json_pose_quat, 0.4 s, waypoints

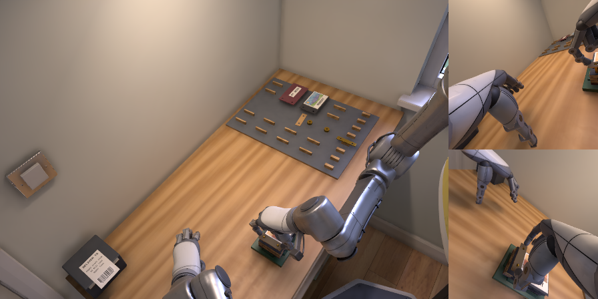R 437 -13 76, 0 0 -100, 95 -30 0, 38, tips 13 14 126, 16 87 127, 7 48 69, -11 46 62. L 610 87 66, 5 -33 -94, -53 79 -31, 104, tips 9 10 133, 25 -112 135, 6 -113 135, -11 -113 131. Base. Camera 342 416 956, 28 -60 -75, -94 -33 -9
{"right": {"position": [0.437, -0.013, 0.076], "rotation": [0.000, 0.807, 0.591, 0.002], "gripper": 0.038, "thumb": [0.013, 0.014, 0.126], "index": [0.016, 0.087, 0.127], "middle": [0.007, 0.048, 0.069], "ring": [-0.011, 0.046, 0.062]}, "left": {"position": [0.610, 0.087, 0.066], "rotation": [0.022, 0.279, -0.945, 0.170], "gripper": 0.104, "thumb": [0.009, 0.010, 0.133], "index": [0.025, -0.112, 0.135], "middle": [0.006, -0.113, 0.135], "ring": [-0.011, -0.113, 0.131]}, "base": [0.000, 0.000, 0.000]}

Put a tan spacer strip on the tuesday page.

{"right": {"position": [0.439, -0.015, 0.074], "gripper": 0.023, "thumb": [0.012, 0.022, 0.125], "index": [0.017, 0.080, 0.126]}}
